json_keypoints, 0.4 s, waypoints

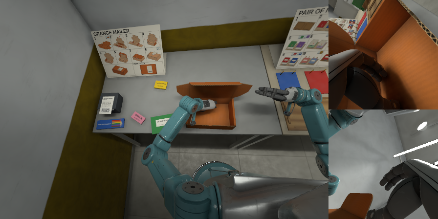R 465 -47 1056, 31 94 -11, -44 24 86, 55, tips 15 12 124, 21 82 125, 4 82 125. L 486 150 838, 25 4 -97, -26 97 -2, 53, tips 15 -12 124, 21 -80 125, 4 -79 125. Base. Camera 149 251 1648, 37 16 -91, 5 -99 -15
{"right": {"points": [427.9, -160.2, 1068.6, 481.8, -55.9, 1023.5, 448.6, -37.8, 1088.3], "thumb": [14.5, 11.8, 124.0], "index": [20.9, 82.0, 125.0], "middle": [4.3, 81.9, 125.2]}, "left": {"points": [455.6, 144.6, 954.4, 476.1, 185.2, 837.5, 495.2, 114.7, 839.2], "thumb": [14.8, -11.6, 124.2], "index": [21.1, -80.0, 124.9], "middle": [4.3, -79.3, 125.1]}, "base": [0.0, 0.0, 0.000]}

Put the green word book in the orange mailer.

{"right": {"points": [429.0, -159.7, 1068.4, 483.0, -55.4, 1023.1, 449.3, -37.2, 1088.6], "thumb": [14.7, 11.4, 123.9], "index": [20.9, 82.4, 125.0], "middle": [4.3, 82.2, 125.2]}, "left": {"points": [450.6, 150.6, 975.2, 460.6, 200.6, 856.5, 494.4, 111.2, 860.2], "thumb": [23.2, 1.6, 124.3], "index": [21.0, -94.6, 125.0], "middle": [4.3, -92.3, 125.1]}, "base": [0.0, -0.1, 0.000]}
